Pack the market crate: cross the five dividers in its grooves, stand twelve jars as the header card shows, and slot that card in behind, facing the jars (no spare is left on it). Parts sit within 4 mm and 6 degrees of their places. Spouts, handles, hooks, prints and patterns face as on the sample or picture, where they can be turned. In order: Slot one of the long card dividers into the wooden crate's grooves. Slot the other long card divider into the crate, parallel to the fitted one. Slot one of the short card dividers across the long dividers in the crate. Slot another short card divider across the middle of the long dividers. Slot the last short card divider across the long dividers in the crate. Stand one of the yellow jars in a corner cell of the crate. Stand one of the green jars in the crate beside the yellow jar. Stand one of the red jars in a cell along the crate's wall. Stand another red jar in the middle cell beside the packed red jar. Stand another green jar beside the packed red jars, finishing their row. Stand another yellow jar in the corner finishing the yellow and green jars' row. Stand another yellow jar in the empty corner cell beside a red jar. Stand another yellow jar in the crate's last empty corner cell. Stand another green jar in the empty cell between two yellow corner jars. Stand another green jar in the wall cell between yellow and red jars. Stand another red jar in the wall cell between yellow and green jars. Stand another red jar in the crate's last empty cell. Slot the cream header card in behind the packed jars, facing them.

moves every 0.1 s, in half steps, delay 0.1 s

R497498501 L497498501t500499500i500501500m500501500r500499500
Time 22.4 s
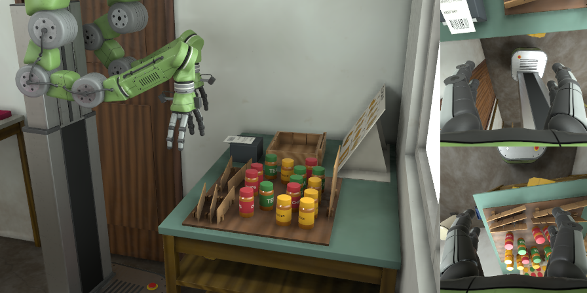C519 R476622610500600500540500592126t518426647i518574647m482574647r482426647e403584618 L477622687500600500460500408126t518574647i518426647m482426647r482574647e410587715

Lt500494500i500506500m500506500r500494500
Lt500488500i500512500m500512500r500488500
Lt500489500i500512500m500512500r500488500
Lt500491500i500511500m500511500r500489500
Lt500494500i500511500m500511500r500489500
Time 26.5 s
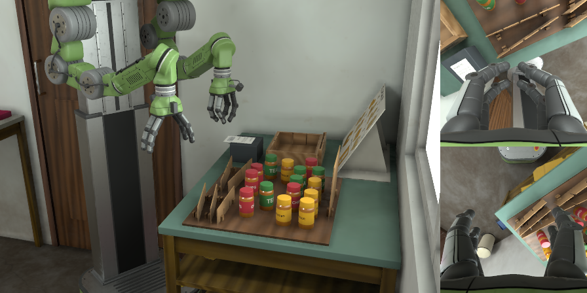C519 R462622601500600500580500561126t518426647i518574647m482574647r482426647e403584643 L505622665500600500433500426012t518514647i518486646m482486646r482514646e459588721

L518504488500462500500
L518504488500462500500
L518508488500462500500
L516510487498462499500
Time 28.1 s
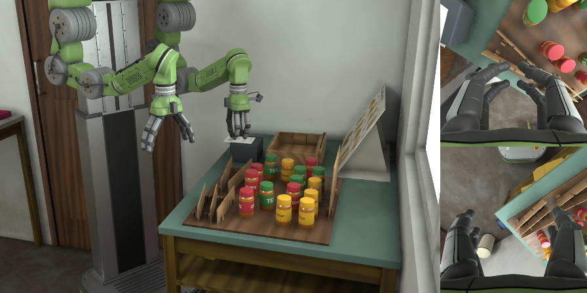C519 R462622601500600500580500561126t518426647i518574647m482574647r482426647e403584643 L518635655500600500535500406012t518514647i518486646m482486646r482514646e469597710

Re501498498 L506522494500462500500e503508495
L505522496501464498500
L507522497501464498500
L505524496498462499500
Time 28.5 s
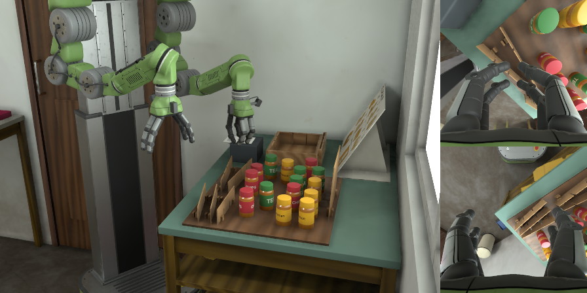C519 R462622601500600500580500561126t518426647i518574647m482574647r482426647e403583643 L519640654500600501559501419012t518514647i518486646m482486646r482514646e470599708

L505522496498462499500
L505522496500462500500
L505522496500462500500
L504524498500462500500
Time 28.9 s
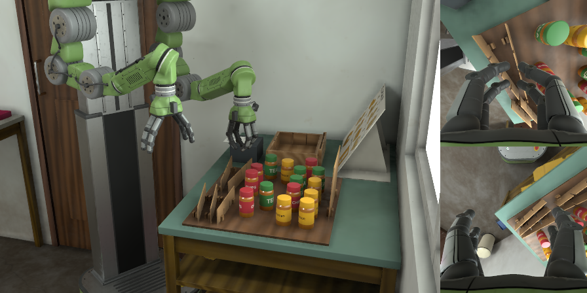C519 R462622601500600500580500561126t518426647i518574647m482574647r482426647e403583643 L521645653500600500579501438012t518514647i518486646m482486646r482514646e471603707

L504522498500462500500
L502518497500466500500e501506498
L501510498498478499500e500500500
Le499500502
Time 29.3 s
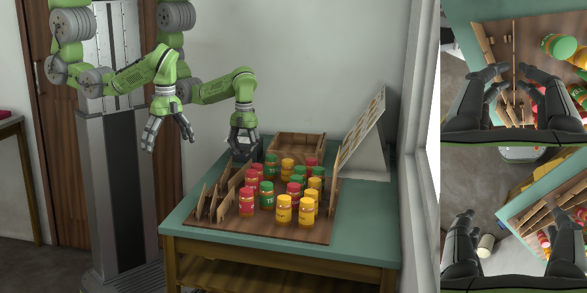C519 R462622601500600500580500560126t518426647i518574647m482574647r482426647e403583643 L522649652500600500592501460012t518514647i518486646m482486646r482514646e472606707

hold
hold
L497516501
L497536501
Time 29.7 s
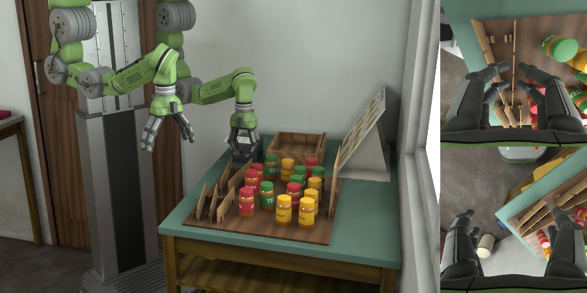C519 R462622601500600500580500561126t518426647i518574647m482574647r482426647e403583643 L522650652500600500592500461012t518514647i518486646m482486646r482514646e471607707

L497554501
L497558501501502498500t500497499i500502500m500502500r500498500
L497548501t500494499i500504500m500504500r500496500
L499528502t500495500r500496500
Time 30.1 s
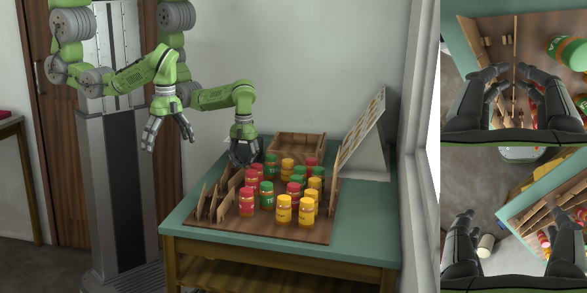C519 R462622601500600500580500561126t518426647i518574647m482574647r482426647e403583643 L522661652500600501592500461010t518513646i518487646m482487646r482513646e470610708

L499512502t500496500i500504500m500504500r500496500
L499504502t500496500i500504500m500504500r500496500
Lt500495500i500504500m500504500r500496500
Lt500501500i500502500m500505500r500495500
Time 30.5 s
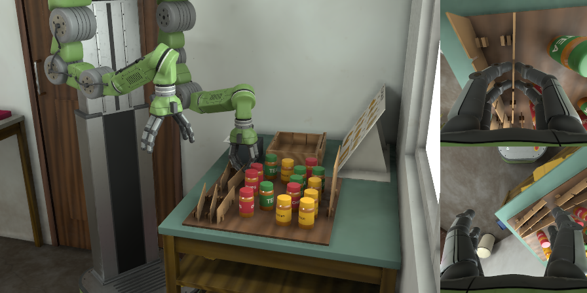C519 R462622601500600500580500561126t518426647i518574647m482574647r482426647e403583643 L522663652500600500592500461000t518507647i518491647m482491647r482508647e470611708

Lt500496498i500506497m500506497r500495497
Lt500487493i500519490m500518490r500483490
Lt500479488i500529482m500528482r500472482
Lt500477487i500531481m500530481r500469481
L499496502t500478487
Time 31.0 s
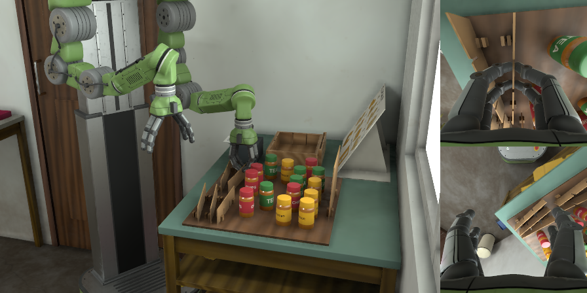C519 R462622601500600500580500561126t518426647i518574647m482574647r482426647e403583643 L522663652500600500592500461000t518506646i518493645m482494645r482506645e470612708

L497484501
L499466502m500530481r500471482
L501436503
L506412506
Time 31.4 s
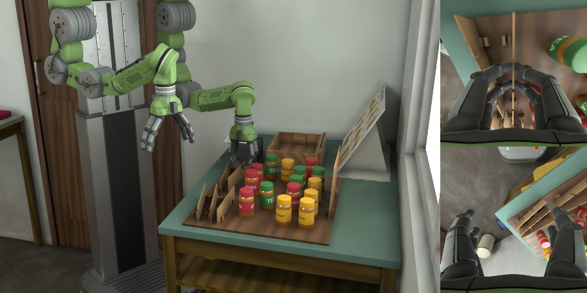C519 R462622601500600500580500561126t518426647i518574647m482574647r482426647e403583643 L522659652501600500592500461000t518505646i518493646m482493645r482506645e470611708

L520408521500498500500
L538420540
L557440559502496501500
L570460571502496501500
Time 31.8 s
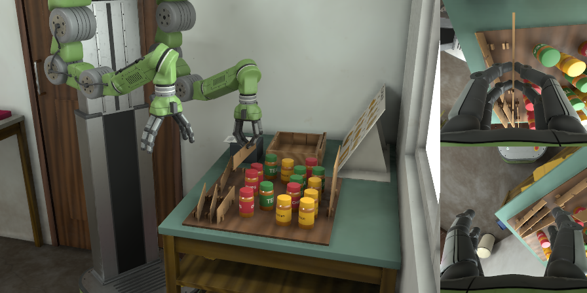C519 R462622601500600500580500561126t518426647i518574647m482574647r482426647e403583643 L527642658501600500592499462000t518505646i518493646m482493645r482506645e472603707

L578478578
L578488581501496498500
L578494581501496498500
L578498581
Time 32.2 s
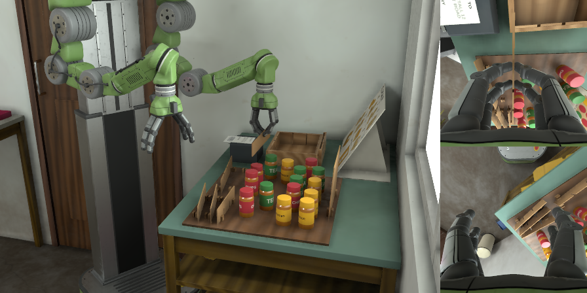C519 R462622601500600500580500561126t518426647i518574647m482574647r482426647e403583643 L543637674500600500593500464000t518505646i518493646m482493645r482506645e478598708

L578500581501496498500
L578502581501496498500
L578504581501496498500
L578506581
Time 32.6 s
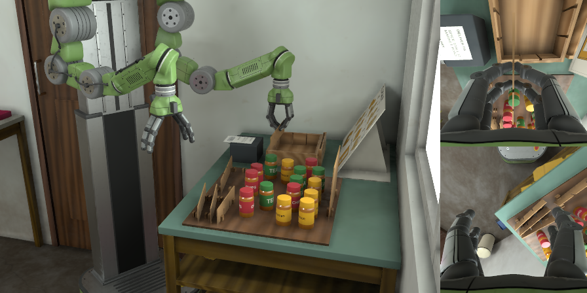C519 R462622601500600500580500561126t518426647i518574647m482574647r482426647e403583643 L562638693499600500594501467000t518505646i518493646m482494645r482506645e490596710

Re501502498 L578510581501496498500e557472516
L577516580
L574522576502496497500
L567528569
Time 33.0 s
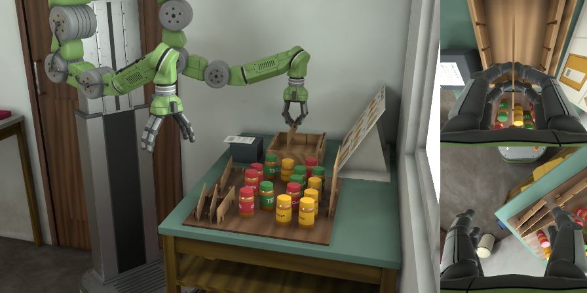C519 R462622601500600500580500560126t518426647i518574647m482574647r482426647e403583643 L576641708499600500595501469000t518505646i518493646m482494645r482506645e499592713

L550522550501496496500
L531516530499496497500
L513508513
L502500504
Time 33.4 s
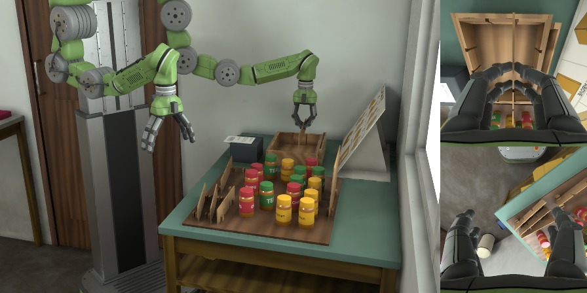C519 R463622601500600500580500561126t518426647i518574647m482574647r482426647e403584643 L586646718499600500596501471000t518505646i518493646m482494645r482506645e508591717

hold
hold
hold
hold
hold
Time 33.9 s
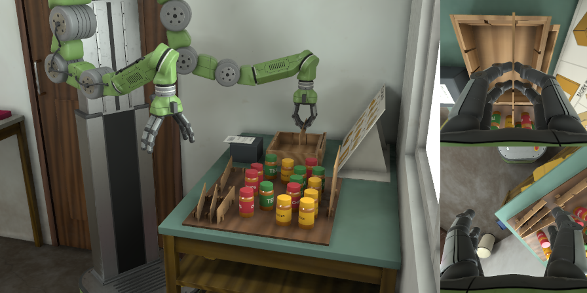C519 R462622601500600500580500560126t518426647i518574647m482574647r482426647e403584643 L586646718500600501596500471000t518505646i518493646m482494645r482506645e509591717

L497498498
hold
hold
hold
L500502500504500498500
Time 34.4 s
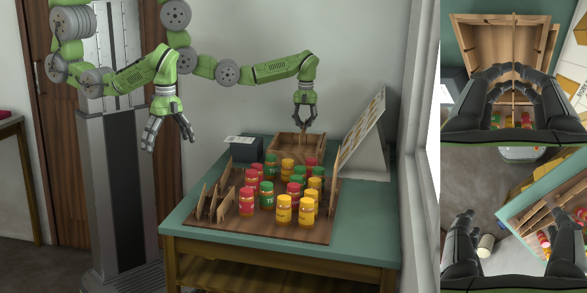C519 R462622601500600500580500561126t518426647i518574647m482574647r482426647e403584643 L586646717500600501596500471000t518505646i518493646m482494645r482506645e509591717

L503508499506502494500
L503514499506502494500
L498518499505500496500
L495518497
